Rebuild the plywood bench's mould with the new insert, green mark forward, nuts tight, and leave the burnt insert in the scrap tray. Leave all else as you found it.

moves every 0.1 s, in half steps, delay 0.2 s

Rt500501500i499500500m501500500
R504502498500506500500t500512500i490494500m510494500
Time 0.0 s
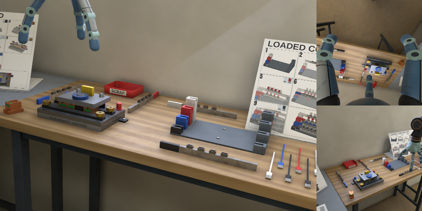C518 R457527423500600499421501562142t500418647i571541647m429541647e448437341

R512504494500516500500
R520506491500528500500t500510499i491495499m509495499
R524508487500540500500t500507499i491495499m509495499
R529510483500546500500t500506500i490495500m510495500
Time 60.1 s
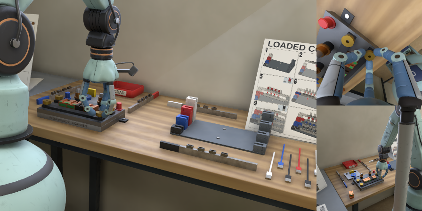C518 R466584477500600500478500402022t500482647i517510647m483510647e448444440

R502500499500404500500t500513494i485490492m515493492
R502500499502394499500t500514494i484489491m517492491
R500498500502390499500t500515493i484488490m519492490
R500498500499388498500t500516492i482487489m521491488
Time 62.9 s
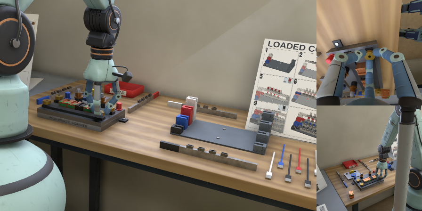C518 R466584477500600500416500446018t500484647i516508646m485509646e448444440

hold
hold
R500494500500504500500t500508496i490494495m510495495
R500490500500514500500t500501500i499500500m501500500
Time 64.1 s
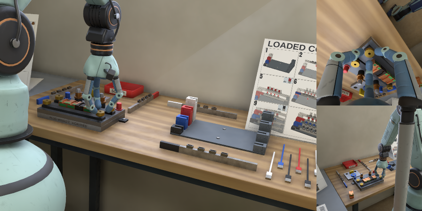C518 R466581477500600500402500521029t500478647i520511647m481511646e447443438

R500500500500618500500
R500500500501618502500
R500500500501618502500
R500500500500618500500
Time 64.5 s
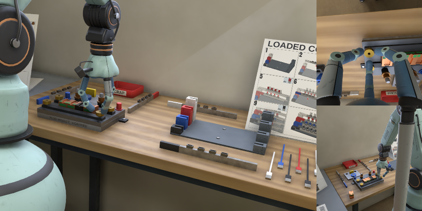C518 R466581477500600500454500589029t500477647i520511647m481511646e446443438

R500500500498618501500
R500500500501618502500
R500500500501616502500
R500500500501618502500
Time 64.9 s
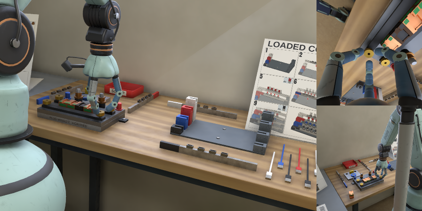C518 R466581477500600500540500592029t500477647i520511647m481511646e447443438

R500500500500616500500
R500500500500616500500
R500500500501616502500
R500500500501618502500
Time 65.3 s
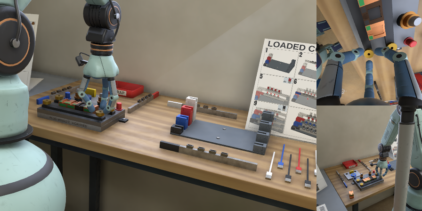C518 R466581477500600500596500527029t500477647i520511647m481511646e447443438

R500500500500616500500
R500500500498618501500
R500504500501618502500
R500506500500620500500
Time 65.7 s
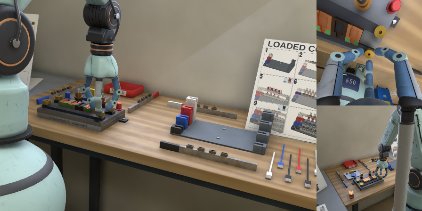C518 R466581477500600500582500443029t500477647i520511647m481511646e447443438

R500510500500616500500
R500512500500608500500
R500510500500568500500
R500504500500526500500
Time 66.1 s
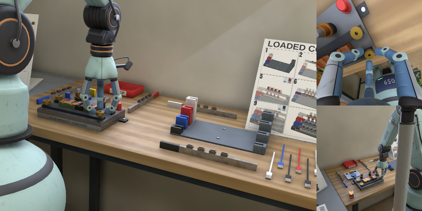C518 R466582477500600500508500400029t500477647i520511647m481511646e447443439

hold
hold
R500500500500498500500t500505500i495498500m504498500
R500502500500494500500
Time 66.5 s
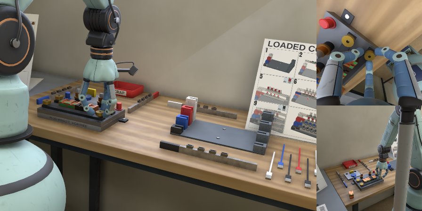C518 R466584477500600500477500403029t500477647i520511647m481511646e448444440

R500502500500490500500t500505500i495497500m504498500
R499500498500482500500t500505500i498498500m501499500
R500500500500456500500t500504498i495497497m504497498
R500500500500426500500t500509495i487492493m512493494
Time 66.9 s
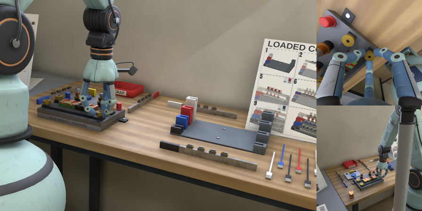C518 R466584477500600500481500402022t500482647i516510647m483510647e448444440

R500500500500406500500t500515492i481488488m520490489
R500500500500394500500t500516492i481488488m521490488
R500498500500390500500m520490488
R500498500500390500500
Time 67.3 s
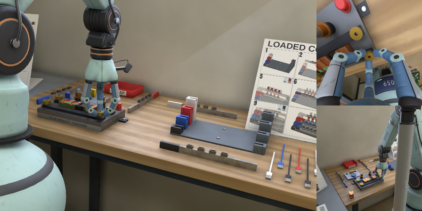C518 R466584477500600500530500405019t500483646i515509646m484508646e448444440

R500498500502390499500
R500498500502390499500
R500498500499388498500
R500498500499388498500
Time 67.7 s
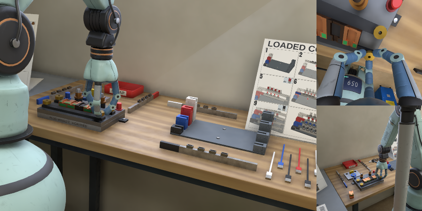C518 R466584477500600500590500457019t500483646i514509646m484508646e448444440

R500498500500388500500
R502498499500388500500
R500498500500388500500
R500498500500388500500
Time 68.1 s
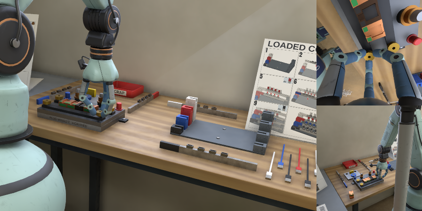C518 R466584476500600500593500538019t500483646i514509646m484508646e448444440

R501498502500392500500
R501498502501388497500
R501498502501388497500i482488489m520491489
R501498502500390500500
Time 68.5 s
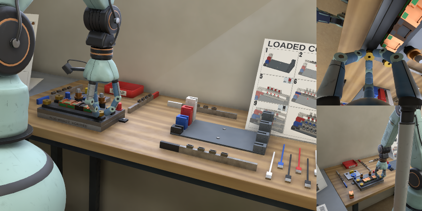C518 R466584476499600500534500594019t500483646i514509646m484508646e448444440

R501498502500388500500
R500498500500388500500
R498498501501388497500
R498498501501390497500
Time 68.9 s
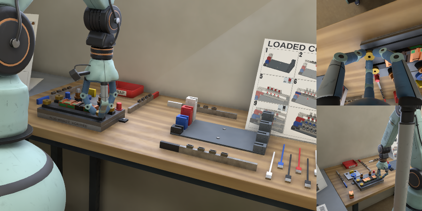C518 R466584476500600500454500589018t500483646i515508646m485509646e448444440

R500498500500390500500
R500498500500390500500
R498498501500390500500
R498498501499392498500
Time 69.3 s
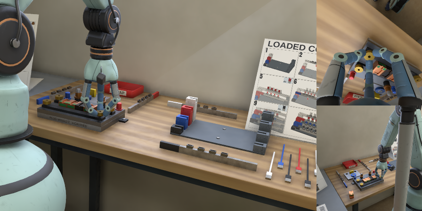C518 R466584476500600500403500525018t500483646i515508646m485509646e448444440

R500498500501390497500
R500498500502396499500
R500498500500436500500
R500498500500478500500
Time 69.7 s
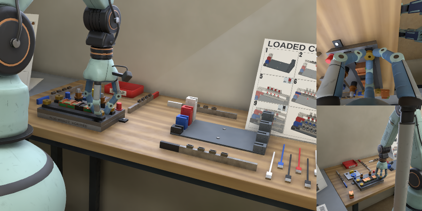C518 R466584476500600500416500446018t500483646i515508646m485509646e448444440

hold
hold
hold
hold
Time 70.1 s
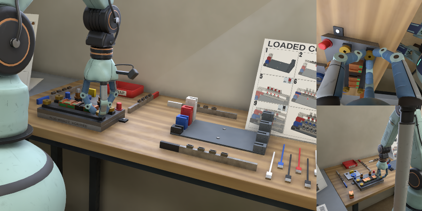C518 R466584476500600500435500424018t500483646i515508646m485509646e448444440

hold
R500496500
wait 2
R500494500500504500500t500512494i485492492m514492492
R500488500498516501500t500504498i495497498m505497498
R499484498498554501500t500499500i501500500m499500500
R499482498500594500500t500497500i502502500m497501500
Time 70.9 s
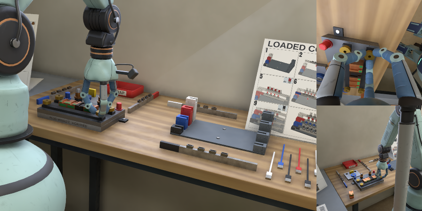C518 R466583476500600500433500426019t500483646i516509647m485509646e447444440

R499490498500614500500t500495500i503503500m496502500
R500498500501618502500i504503500
R501502502501618502500t500497500m498501500
R500500500498618501500m498500500
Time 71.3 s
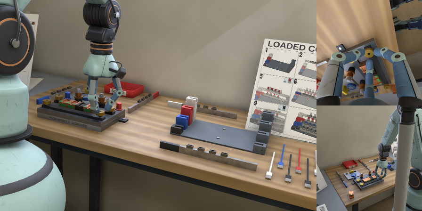C518 R466580476500600500401500486025t500479646i518510647m482511646e446442437

R500500500498616501500m499500500
R500500500500616500500
R500500500500618500500
R500500500500618500500
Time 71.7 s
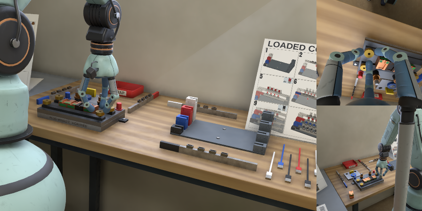C518 R466581476500600500427500568030t500477646i520511647m481511646e446442437

R500500500501620502500
R500500500501616502500
R500500500498616501500
R500500500498616501500
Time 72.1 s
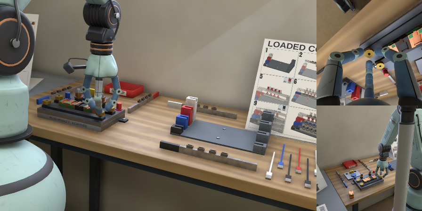C518 R466581476500600500507500600030t500477646i520511647m481511646e446442437

R501500502500618500500
R500500500500620500500
R500500500501616502500
R500500500501618502500
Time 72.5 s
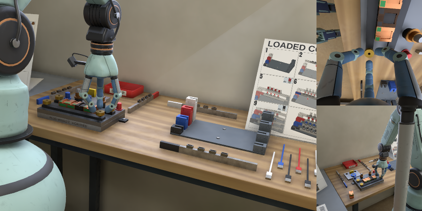C518 R466581476500600500581500558030t500477646i520511647m481511646e446443438

R500500500500616500500
R500500500500618500500
R500500500500618500500
R500500500500616500500
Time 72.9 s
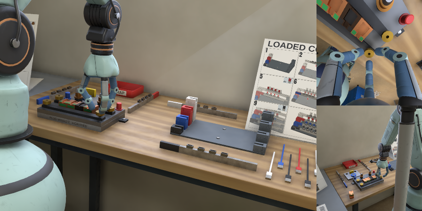C518 R466581476500600500596500473030t500477646i520511647m481511646e447442437

R500502500500620500500
R500506500500618500500
R500512500500618500500
R500514500500610500500
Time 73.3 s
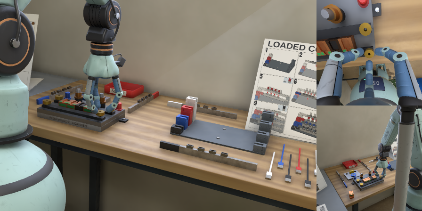C518 R466581476500600500541500409030t500477646i520511647m481511646e447443438

R500508500500568500500
hold
hold
R500500500500500500500
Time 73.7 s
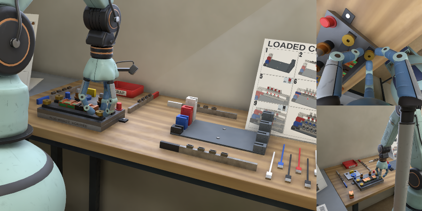C518 R466583476500600500478500402030t500477646i520511647m481511646e447444439

Rt500504500i496498500m504498500
R500502500500498500500
R498504501500494500500t500504500i496498500
R498502501500490500500t500504500i496497500m499500500
R500500500500484500500t500499500i499499500m501500500
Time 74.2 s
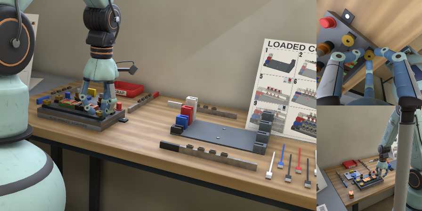C518 R466583476500600500478500402024t500480646i518510647m483510646e447444440

R500500500500456500500t500502499i495497497m505497498
R500502500500426500500t500503498i494496496
R500500500500406500500i496497497m504498498
R500500500500396500500i496496498m504498498
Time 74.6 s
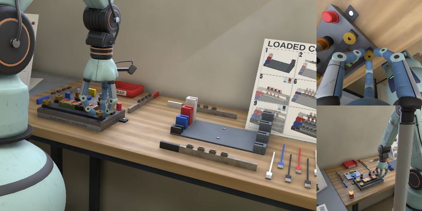C518 R466583476500600500496500400022t500481646i516510647m483509646e447444440

R500500500500392500500t500504499m505498498
R500500500500392500500i495495498
R500500500500388500500
R500500500500390500500t500504498
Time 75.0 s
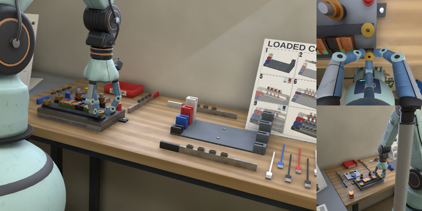C518 R466584476500600500566500425021t500482646i516510646m484509646e448444440

R500500500500388500500
R500500500500390500500
R500500500502390499500
R500500500502390499500
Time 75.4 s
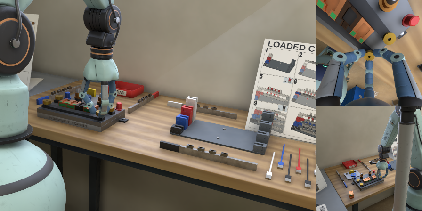C518 R466584476500600500600500498021t500482646i516509646m484509646e448444440

R500498500500390500500
R498500501499388498500
R500500500499390498500
R500498500500388500500
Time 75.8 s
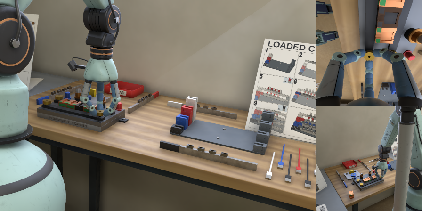C518 R466583476500600500569500572021t500482646i516509647m484509646e448444440

R500500500500392500500
R500500500500392500500
R500500500500388500500
R500500500500390500500
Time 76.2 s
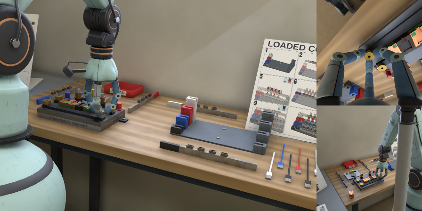C518 R466583476500600500494500600021t500482646i516509647m484509646e448444440

R500500500501390497500
R500500500501390497500
R500498500500390500500
R500498500500390500500
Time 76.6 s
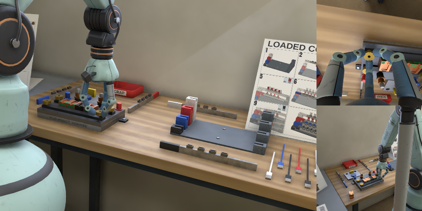C518 R466583476500600500422500563021t500482646i516509647m484509646e448444440

R500500500500388500500
R500500500499388498500
R500500500502390499500
R500498500502398499500
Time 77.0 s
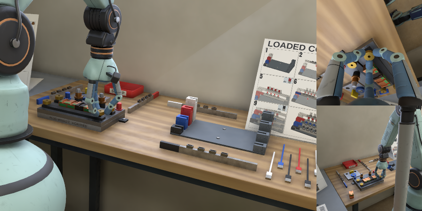C518 R466583476499600500401499485021t500482646i516509647m484509646e448444440

R500496500500436500500
R500494500500476500500
R500490500t500503499i496496498m503497499
R500486500i497497498m502498499
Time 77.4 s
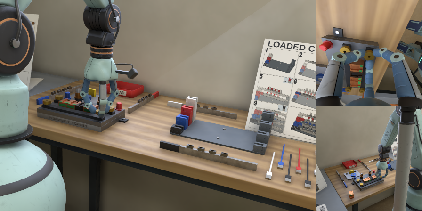C518 R466583476500600500434500425021t500482646i516509647m484509646e447444439

R500484500
R500484500
hold
hold
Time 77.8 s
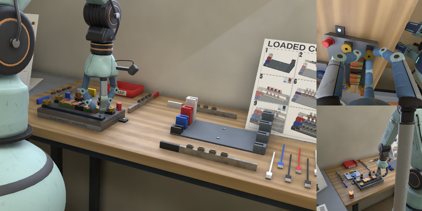C518 R466580476500600500435500424021t500481646i516508646m484509646e446442437

hold
hold
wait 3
R506502498500516500500
R513502494500536500500
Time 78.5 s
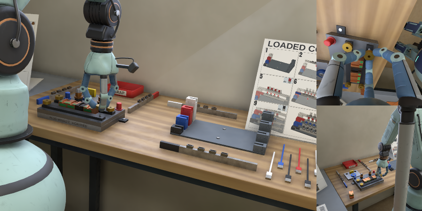C518 R466579476500600500435500424021t500481646i516508646m484509646e446442436

R519500489500560500500
R527500486500582500500
R530502484498592501500i496497498m503498499
R532502483498596501500t500504498i495496497m503497498
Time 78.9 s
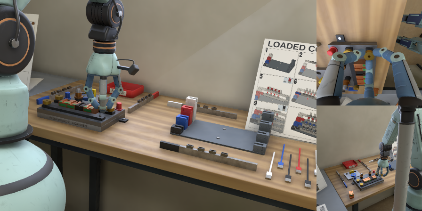C518 R469579475500600500417500444021t500481646i516508646m484509646e447442436

R533500484500596500500t500505498m504497498
R535500483500598500500
R534502482500598500500
R532502483500600500500
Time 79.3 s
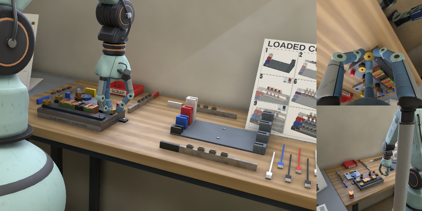C518 R476580472499600500401499513021t500481646i516508646m484508646e450442435

R527506486498600501500
R522512490498598501500
R513524494499598498500
R505532497499598498500
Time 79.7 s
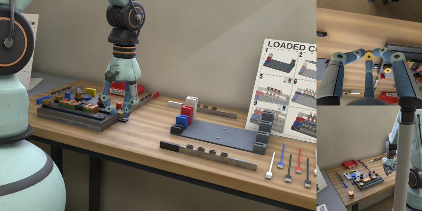C518 R482580468499600500436499577021t500481646i516508646m484509646e453443435

R500534500500598500500
R500534500501592502500
R500528500500574500500
R500522500500554500500
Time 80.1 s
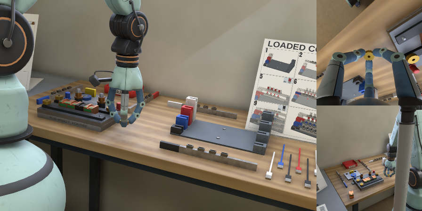C518 R484586467500600500504500600021t500481646i516508646m484509646e457446439

R500520500500526500500
R499522498500508500500
R500514500t500504498i496497498m503498499
R500504500i497498499m502499500
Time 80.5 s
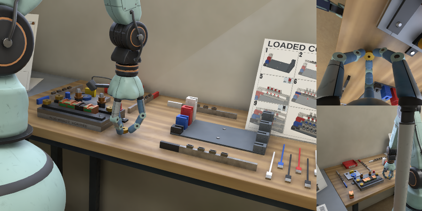C518 R484592467500600500544500590021t500481646i516508646m484509646e460449443

Rt500503499
Rt500504499i496497499m502498499
Rt500503499i497497499
Rt500501500i499499500m501499500
Rt500499500i501501500m499501500
Rt500497500i503502500m497502500
hold
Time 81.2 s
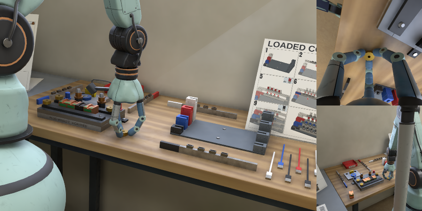C518 R484594467500600500544500590022t500481646i517509646m483509646e461450444

Rm498501500
R500500500500502500500
R500488500500510500500
R500474500500524500500t500498500
R500460500501552502500t500499500i501501500m499501500
R498452501501582502500
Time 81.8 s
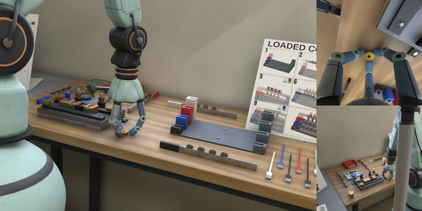C518 R484593467500600500547500588027t500479646i519510646m482510646e460450443

R497452507500600500500
R491460516498606501500m499501501
R483476531498608501500
R476490543498608501500t500499501
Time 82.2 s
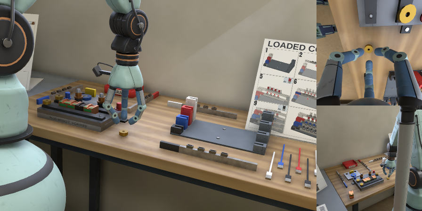C518 R484583468500600501586500551029t500478646i520511646m481511646e455444436

R474498550501608502500
R470500552501610502500
R469500553501612502500
R472500551500608500500
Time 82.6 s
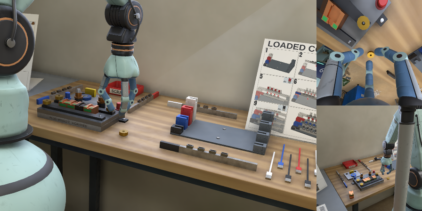C518 R479580476500600500596500472030t500477647i520511646m480512647e452444438

R475504544500602500500
R479510536501594502500
R488518521501566502500
R496524508500538500500
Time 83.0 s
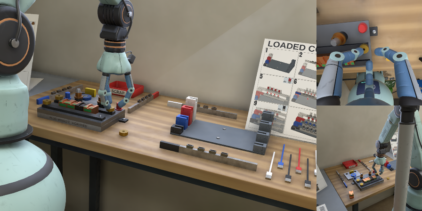C518 R473580487500600500546500411030t500477647i520511646m480512647e450446443

R500518500500516500500
hold
R500500500
hold
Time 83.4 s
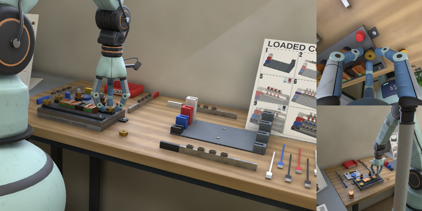C518 R471584490500600500514500401030t500477647i520511646m480512647e451449447

Rt500506500i496498501m505497500
R502498499
R503496501500496500500t500506500i496498500m505497500
R503498501500492500500i500500499m505497499
R500498500500482500500t500507497i492495496m509495496
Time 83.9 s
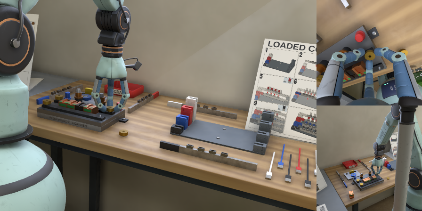C518 R472584490500600500514500401024t500481647i518510647m483510647e451449447

R500500500500456500500t500512494i485491492m516491491
R502500499502426499500t500513493i483490491m517491490
R502498499502404499500t500511494i486491492m516493491
R500498500500394500500t500512494i487490492m518493490
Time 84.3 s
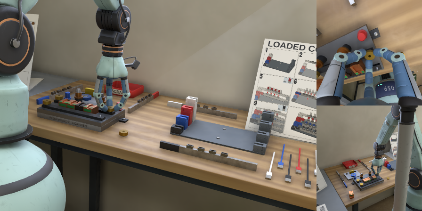C518 R472584490500600500531500405020t500483647i516510646m484508647e451449447

R500498500500390500500t500514493i485489491m520493489
R500498500500388500500t500515492i483488489m522491487
R501498502502390499500t500516492i482488489m522491487
R501498502502390499500
